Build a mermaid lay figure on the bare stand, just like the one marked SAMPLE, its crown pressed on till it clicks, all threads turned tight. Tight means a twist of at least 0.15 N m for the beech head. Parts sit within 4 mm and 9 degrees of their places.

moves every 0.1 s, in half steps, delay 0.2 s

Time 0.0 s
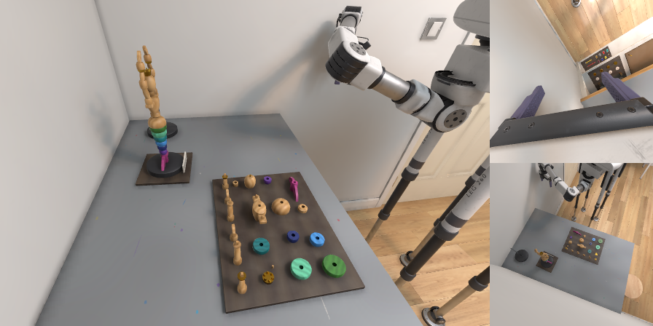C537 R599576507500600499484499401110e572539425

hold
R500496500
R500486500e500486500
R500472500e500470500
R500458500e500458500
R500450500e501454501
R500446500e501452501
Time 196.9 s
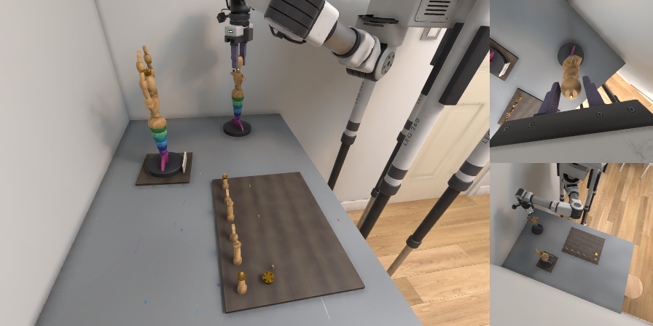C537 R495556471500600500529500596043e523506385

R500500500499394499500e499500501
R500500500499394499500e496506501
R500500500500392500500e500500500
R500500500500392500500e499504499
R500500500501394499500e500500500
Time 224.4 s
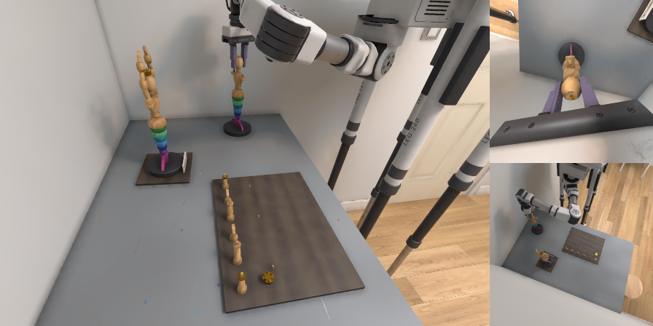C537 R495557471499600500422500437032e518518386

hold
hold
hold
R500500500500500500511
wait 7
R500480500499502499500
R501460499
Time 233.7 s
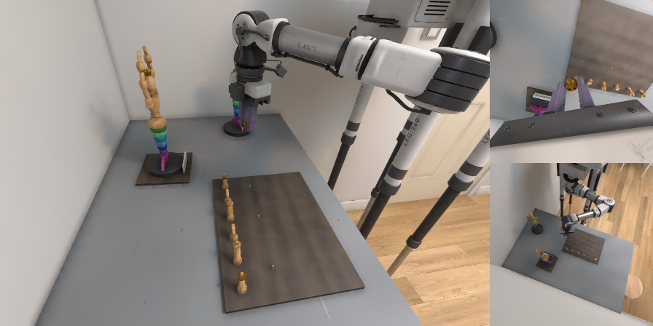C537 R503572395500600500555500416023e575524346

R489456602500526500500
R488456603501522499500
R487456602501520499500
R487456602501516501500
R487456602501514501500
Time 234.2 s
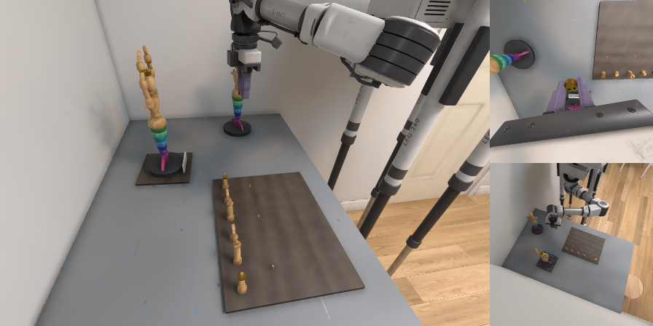C537 R500561422501600500533499406023e553515355

R487456602500512500500
R487456602500512500500
R487458602503510500500
R485458600503508500500
R488462589500508500500
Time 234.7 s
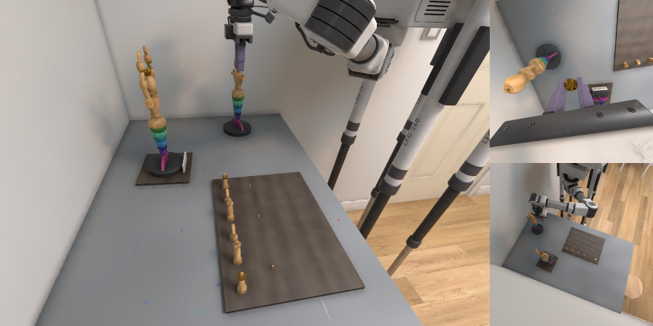C537 R497550446501600499523499403023e537507368

R490468573500506500500e465470562
R493478551
R497488528
R498496513501502501500
R498498504
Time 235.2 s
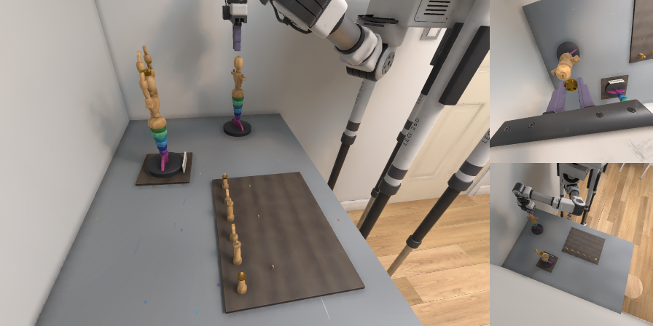C537 R494541468501600500517500401023e525499387

hold
hold
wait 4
R504508507
R508514511
R507520510
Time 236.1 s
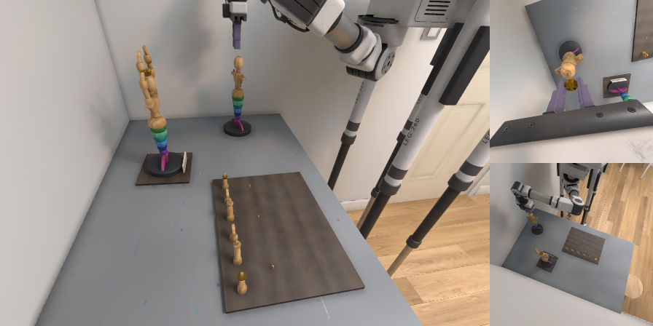C537 R494541469500600500516500401023e525500387

R501522504
R500524500
R500526500
R501524501
R500520500
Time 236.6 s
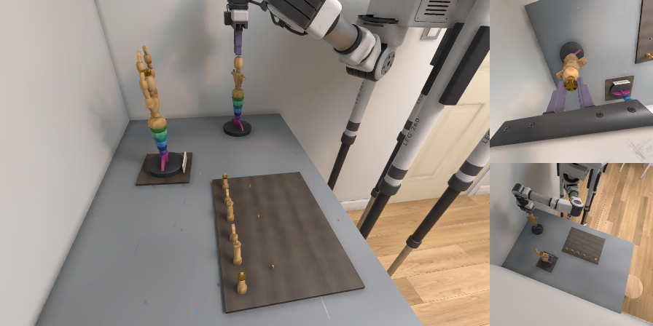C537 R494547471500600500516500401023e524502387

R500514500
hold
hold
R497502500500500500500
hold
hold
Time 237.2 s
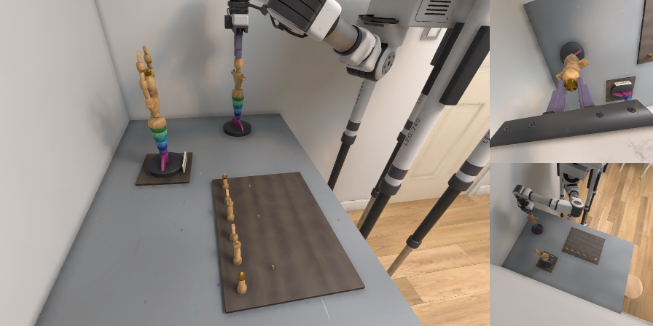C537 R495548471500600501516501401023e523503387

hold
R500500500
hold
hold
hold
hold
R499500501500500500513
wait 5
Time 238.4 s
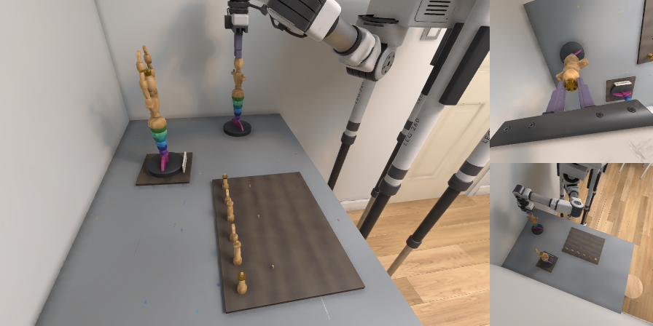C537 R494548471500600501516501401036e523503387

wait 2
R500486497499498499500
R500472492499492499500
R498468472500470500500
R495472446500448500500e530494465
R495482416500440500500e538514444
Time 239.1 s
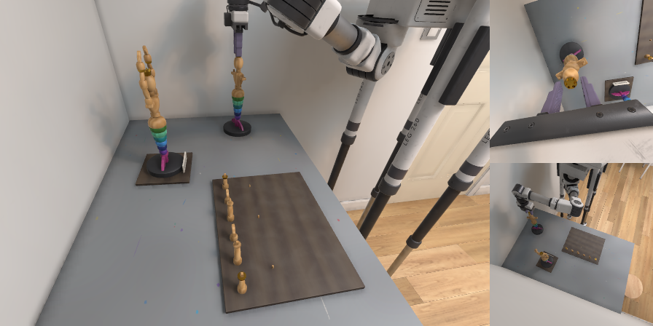C537 R494545470500600500521500402036e526500386

R492494397500444500500
R492506388499450499500
R495516388499456499500
R498528391500462500500
R497536392500466500500
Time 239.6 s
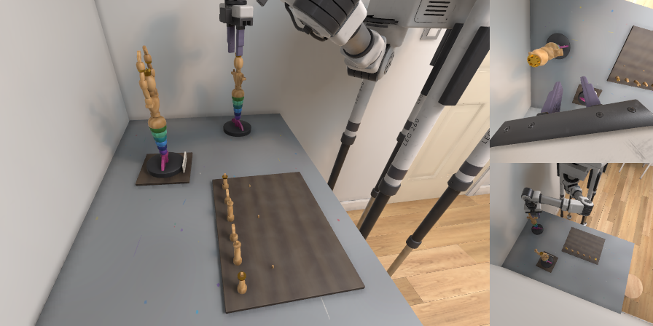C537 R493542446500600500565500424036e540503369

R499542395499468499500
R499546398499470499500e569512456
R499552401499470501500e572508462
R502556404499472501500
R503560405500474500500
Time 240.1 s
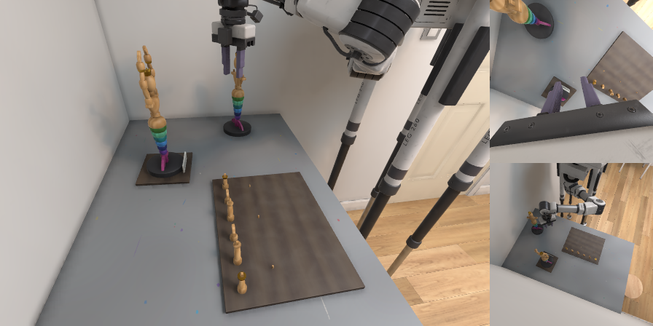C537 R493553418501600500585500447036e558509355

R502562407500474500500
R502566407500474500500
R503566408499474499500
R503568411499474499500
R503570414499474501500
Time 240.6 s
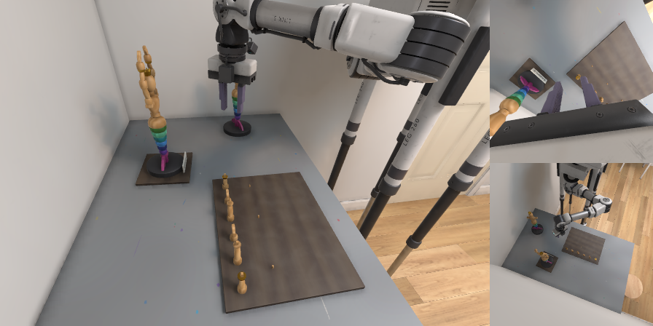C537 R494570393501600501595500469036e572518347

R502570412499474501500
R503568411500472500500
R503568411500472500500
R502568412500472500500
R499562415497472500500
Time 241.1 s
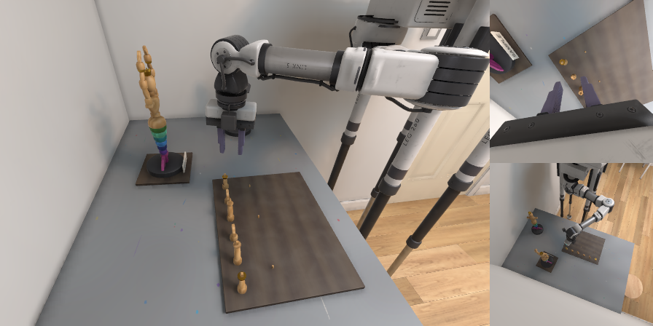C537 R494588369501600501600499494036e581528344

R500554422497472500500
R501540443499480501500
R499524465500488500500
R499510484500494500500
hold
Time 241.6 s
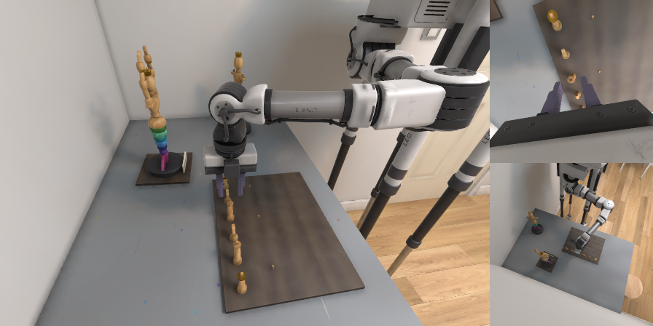C537 R495602350500600500599500516036e583534343

hold
hold
hold
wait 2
R500524497500500500495
R500548497
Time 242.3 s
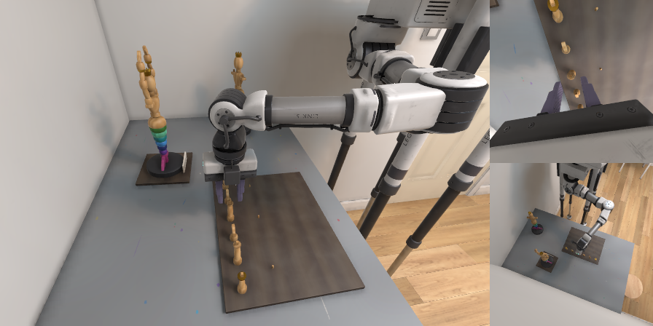C537 R495602349501600500598499518036e583534343

R500560500
R500556500
R500550500
R500542500
R500524500
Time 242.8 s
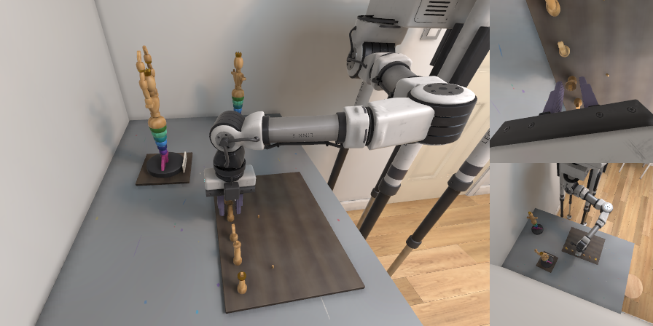C537 R495616349501600500598499518031e582541343

hold
hold
hold
R500500500500500500479
hold
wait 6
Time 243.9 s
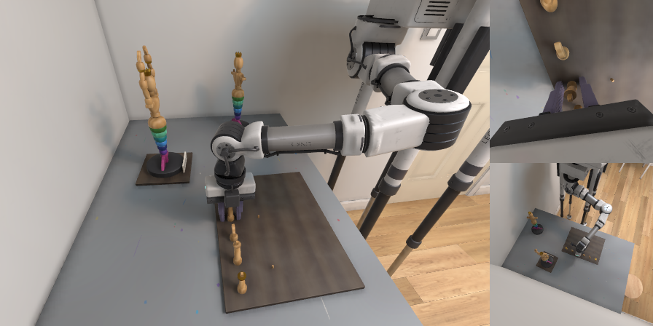C537 R495619349500600500598499518031e582542344

hold
hold
R500496500
R500476500
R499452501500504500500
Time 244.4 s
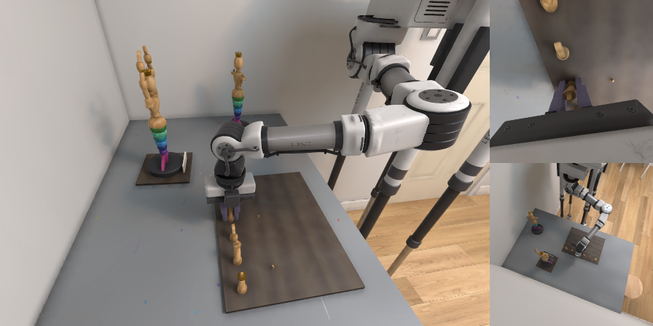C537 R495619349501600500598499518018e582542344

R501426510500522500500
R502408526500544500500
R506406547500560500500
R508416569500568500500
R510428585500570500500
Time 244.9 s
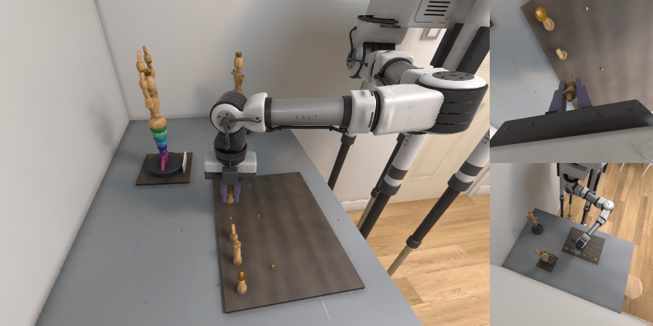C537 R495602353500600500600500496018e583534343

R508434592501570499500e487476504
R508440598501570499500
R508446601500568500500
R506448602500568500500
R505450603501568499500
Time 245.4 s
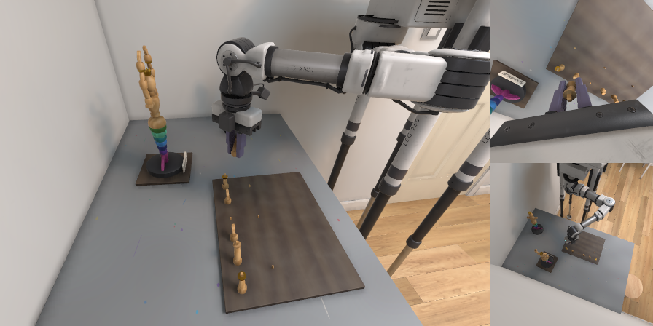C537 R497582379500600499574500432018e580524345

R503452605501570499500
R502454606500570500500
R502456606500570500500
R501458608501570499500
R499460606501570499500
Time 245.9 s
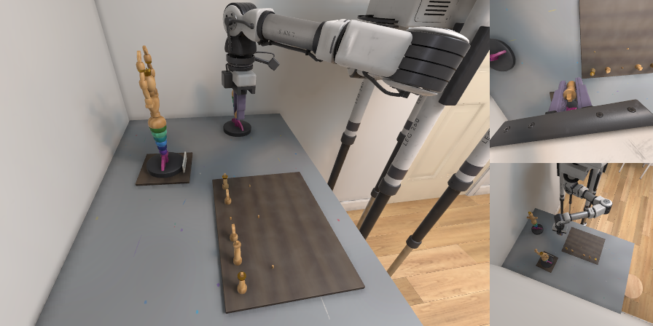C537 R498570406500600499518499402018e566519349

R499464606501570501500
R502466609501570501500
R503468610500570500500
R503470610501570499500
R505474609501570499500
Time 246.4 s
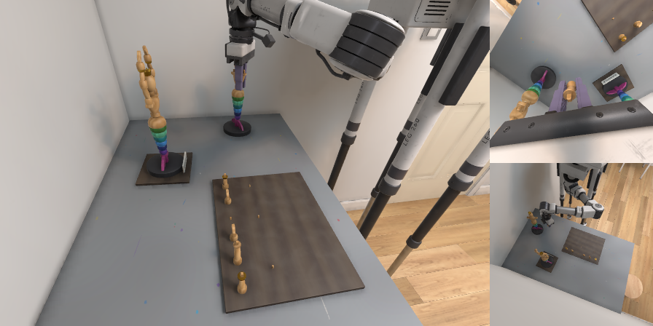C537 R498560435500600499455500411018e545516360

R506478605501566501500
R505482595501558501500
R504488568500542500500
R502492540500524500500
R501496516501510501500
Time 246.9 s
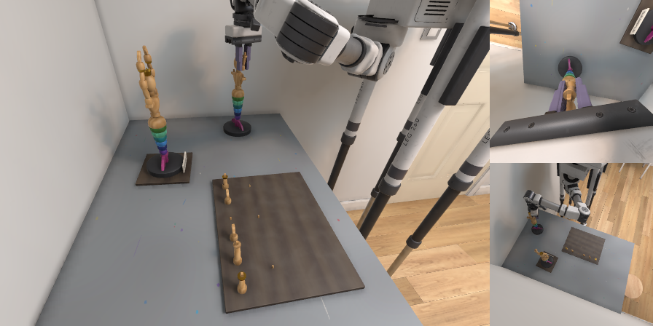C537 R499554460501600499415500447018e526515377

R501498504
hold
hold
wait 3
R501514501500502500500
R501526501
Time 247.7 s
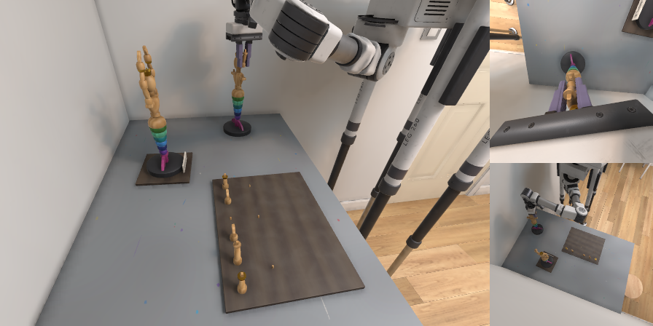C537 R500554462500600500413500451018e525515378

R501532501
R500530500
R500528500500502500500
R500524500
R500516500
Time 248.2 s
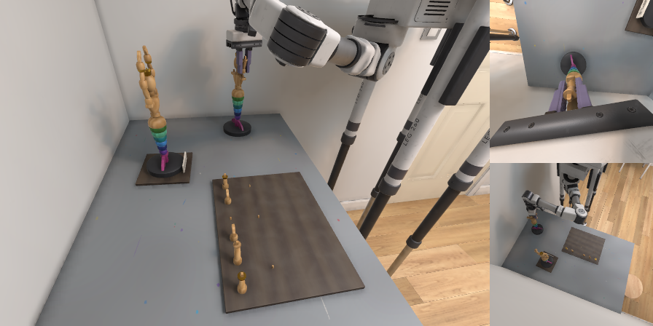C537 R500561462500600500412500452018e524518377

hold
hold
R500502500500500500513
hold
hold
hold
